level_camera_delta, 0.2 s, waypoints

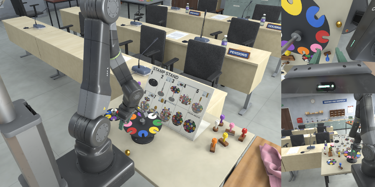R -93 711 801, -24 96 14, -51 0 -86, 49. Base. Camera 850, -1 55 83, 100 2 0

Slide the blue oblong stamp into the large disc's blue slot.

R463510525495484490500 B500500500
